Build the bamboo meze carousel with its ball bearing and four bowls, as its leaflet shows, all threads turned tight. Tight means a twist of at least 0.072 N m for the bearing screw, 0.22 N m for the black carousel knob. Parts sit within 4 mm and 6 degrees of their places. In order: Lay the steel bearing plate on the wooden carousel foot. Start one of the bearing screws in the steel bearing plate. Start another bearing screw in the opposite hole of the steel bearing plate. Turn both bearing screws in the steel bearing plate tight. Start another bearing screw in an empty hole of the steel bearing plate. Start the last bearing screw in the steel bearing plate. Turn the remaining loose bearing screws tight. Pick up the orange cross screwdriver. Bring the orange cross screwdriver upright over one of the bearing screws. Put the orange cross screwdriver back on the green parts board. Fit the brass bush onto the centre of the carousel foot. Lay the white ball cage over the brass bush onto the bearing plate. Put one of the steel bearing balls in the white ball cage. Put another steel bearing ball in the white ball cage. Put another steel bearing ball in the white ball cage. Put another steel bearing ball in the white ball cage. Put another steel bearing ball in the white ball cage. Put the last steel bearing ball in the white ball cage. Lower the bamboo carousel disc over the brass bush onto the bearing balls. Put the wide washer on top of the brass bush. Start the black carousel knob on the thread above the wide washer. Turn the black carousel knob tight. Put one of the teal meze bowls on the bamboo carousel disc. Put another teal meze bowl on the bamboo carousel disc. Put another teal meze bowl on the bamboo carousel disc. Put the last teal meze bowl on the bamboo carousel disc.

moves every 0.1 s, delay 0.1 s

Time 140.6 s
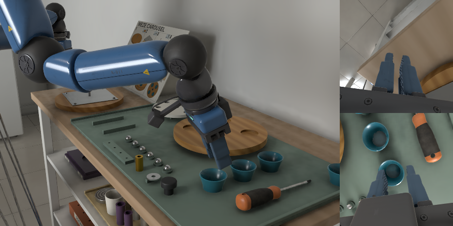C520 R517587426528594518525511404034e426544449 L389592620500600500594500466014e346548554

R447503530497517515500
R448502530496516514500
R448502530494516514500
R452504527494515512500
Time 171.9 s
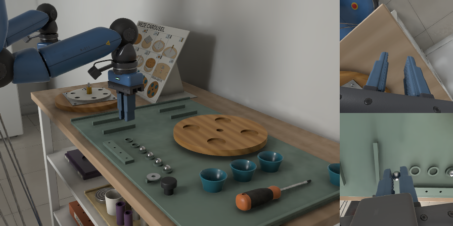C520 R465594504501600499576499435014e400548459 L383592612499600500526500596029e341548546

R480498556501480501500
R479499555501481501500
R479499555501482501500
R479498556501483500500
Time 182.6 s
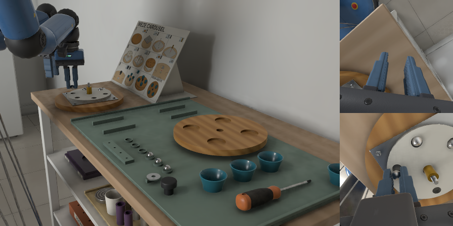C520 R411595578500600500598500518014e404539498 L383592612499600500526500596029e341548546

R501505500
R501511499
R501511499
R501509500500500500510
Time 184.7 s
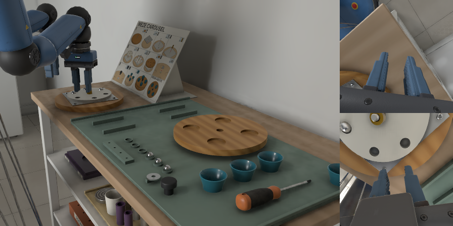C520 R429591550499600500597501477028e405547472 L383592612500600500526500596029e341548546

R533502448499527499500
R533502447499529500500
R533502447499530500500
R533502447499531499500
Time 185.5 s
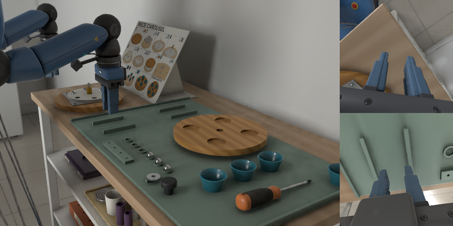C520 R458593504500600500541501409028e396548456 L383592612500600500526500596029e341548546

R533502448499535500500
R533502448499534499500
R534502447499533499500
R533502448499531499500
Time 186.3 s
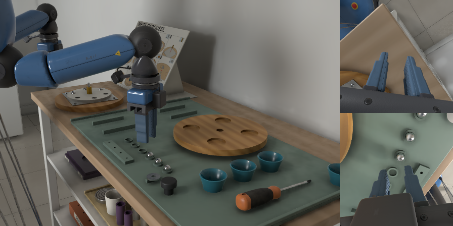C520 R485596463499600501454500411028e406548460 L383592612500600500526500596029e341548546

R502502497499502499500
hold
hold
R500507500
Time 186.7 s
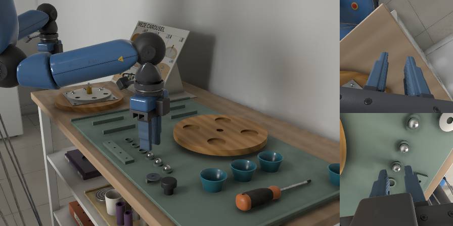C520 R486597461500600500451500413028e406548460 L383592612500600500526500596029e341548546

R499514500
R499515500
R500512500
R499506500
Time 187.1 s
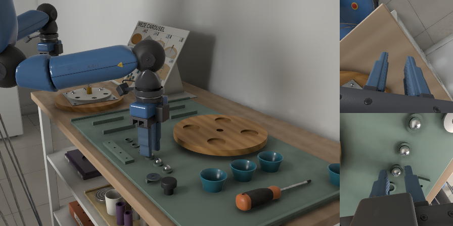C520 R485603461500600500451500413028e405548460 L383592612499600500526500596029e341548546

hold
R500500500
R500500500500500500472
hold
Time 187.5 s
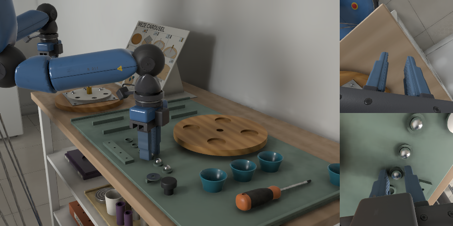C520 R485604461500600500451500413028e405548460 L383592612499600500526500596029e341548546

hold
hold
hold
hold
R500500500
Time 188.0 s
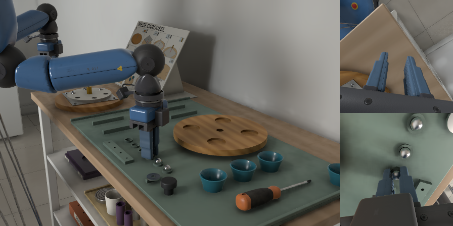C520 R485604461500600500451500413014e405548460 L383592612499600500526500596029e341548546

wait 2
R500488500
R499477504500498500500
R493477520500493500500
R485483537500487500500
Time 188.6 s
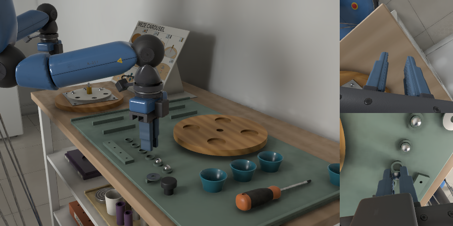C520 R484597465500600500456500410014e405548460 L383592612499600500526500596029e341548546

R480490549500482501500
R478496555500479501500
R478498557501478500500
R478499557501478500500
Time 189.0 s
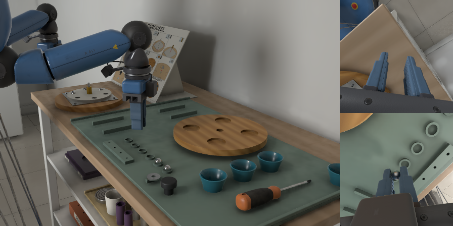C520 R475594488501600499485499401014e401548460 L383592612499600500526500596029e341548546

R478499557501478501500
R478498557501479501500
R478498557501480500500
R478498558501480500500
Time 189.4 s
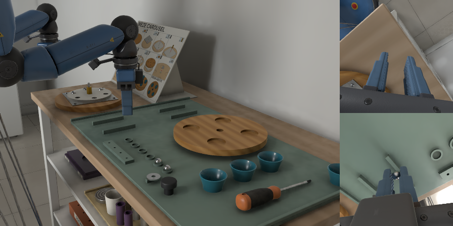C520 R465593514501600499517499401014e405548463 L383592612499600500526500596029e341548546

R478498558501481501500
R478499557501482501500
R478499558501483501500
R478498558501485500500
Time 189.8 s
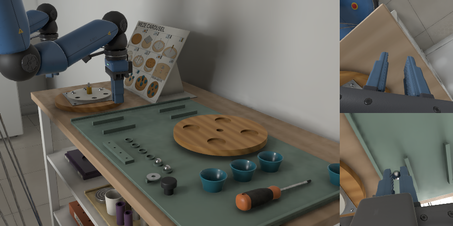C520 R453592542500600499546499411014e411546474 L383592612499600500526500596029e341548546

R478497558501486500500
R477498557501487501500
R478498557500489501500
R480499554500490500500
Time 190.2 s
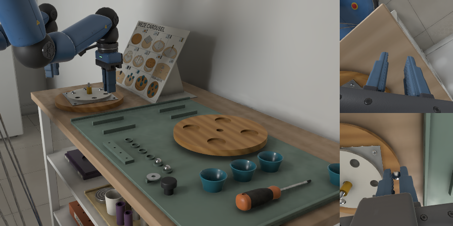C520 R444592564500600499561499420014e414541491 L383592612499600500526500596029e341548546

R485505540501493500500
R491510524501496500500
R496507510
R499502502
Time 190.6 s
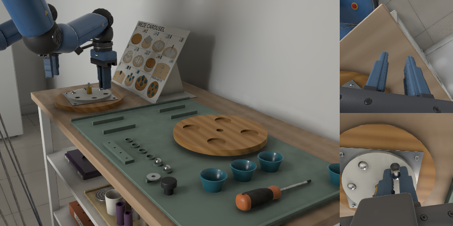C520 R440594577500600499566499425014e414537501 L383593613499600500526500596029e341548546

hold
hold
R501505501
R502510501
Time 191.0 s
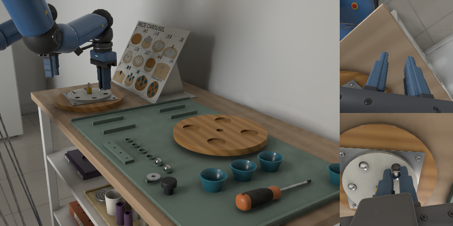C520 R440595576500600500566500425014e415537501 L383592612499600500526500596029e341548546

R502511501
R501509500501500500510
R500505499501500500509
R499501499
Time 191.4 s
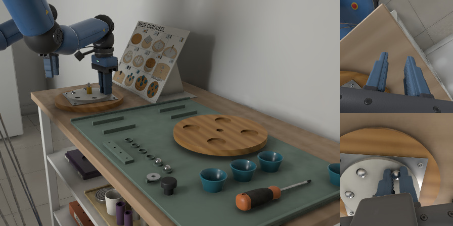C520 R440599577500600500566500425014e415537501 L383592612499600500526500596029e341548546

hold
hold
hold
hold
hold
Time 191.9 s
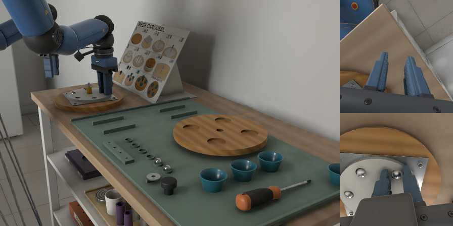C520 R440599577500600500566500425023e415537501 L383593612499600500526500596029e341548546

R500489499
R501478496
R508479481500502500500
R515486463499504500503
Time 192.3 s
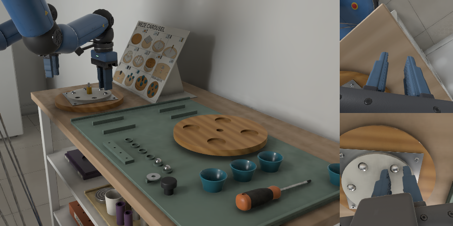C520 R443592571500600500565500424023e415539498 L383593613500600500526500596029e341548546

R520494451499506500500
R522500445500508500505
R522502443500509500500
R522502444499510500500
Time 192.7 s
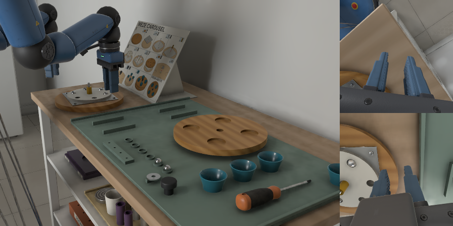C520 R451591550500600501556501417028e413545481 L383592612500600500526500596029e341548546

R522502445499511500500
R522503445499512500500
R522503444499513500500
R523502444499514500500
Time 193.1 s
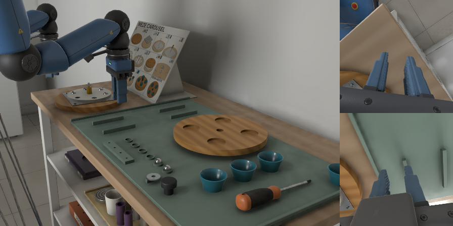C520 R461592526500600500540501408028e408548467 L383593612500600500526500596029e341548546

R523502444499515500500
R522503444499516499500
R522502444499517499500
R522502444499518500500
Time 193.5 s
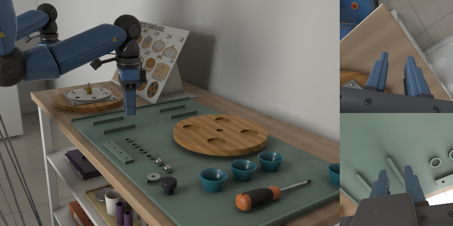C520 R471592501500600501517501401028e403548461 L383592612500600500526500596029e341548546

R522502444499518500500
R523502444499518499500
R523502444499518499500
R523502444499517500500
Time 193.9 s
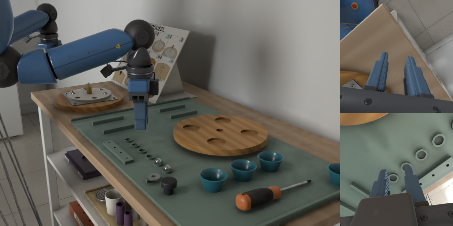C520 R481593477500600501489501401028e404548460 L383592612500600500526500596029e341548546

R523502444499516500500
R521503448499514500500
R515508462499510500500
R509513477499506499500
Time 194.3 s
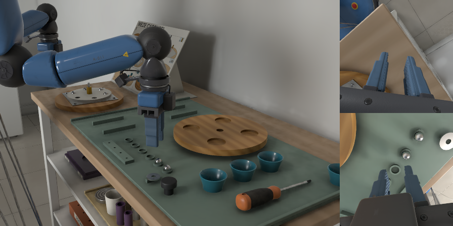C520 R490595456499600501469501405028e411548459 L383592612500600500526500596029e341548546

R504509490499503499500
R501502497
hold
hold
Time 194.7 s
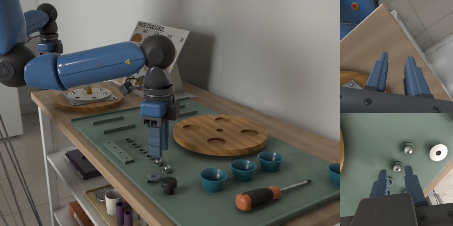C520 R491598453500600500467500406028e412548459 L383592612500600500526500596029e341548546

R500507500
R499513500
R499514500
R500512500
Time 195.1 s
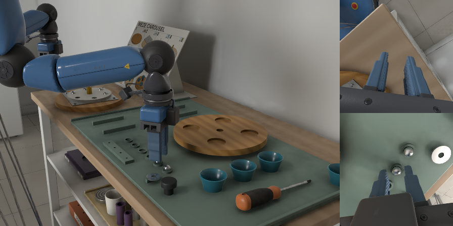C520 R491602453500600500467500406028e411548459 L383592612499600500526500596029e341548546

R499507500
hold
hold
R500499500500500500472
hold
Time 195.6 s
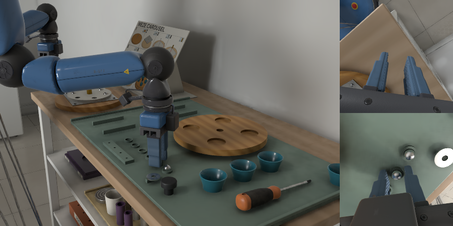C520 R491604453500600500467500406028e411548459 L383592612499600500526500596029e341548546

hold
hold
R500500500
hold
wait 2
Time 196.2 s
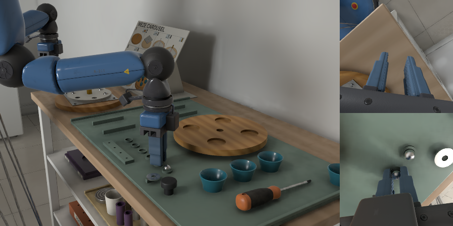C520 R491604453500600500467500406014e411548459 L383592612499600500526500596029e341548546

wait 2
R500488500
R498478503500499500500
R489478516500494500500
R479483532500489501500
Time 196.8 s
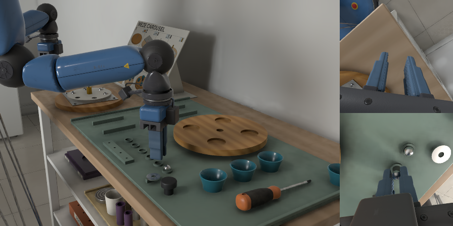C520 R490598454501600500469500405014e409548459 L383592612499600500526500596029e341548546

R473489543500486501500
R469495548500483500500
R467499550501480500500
R468499550501479500500
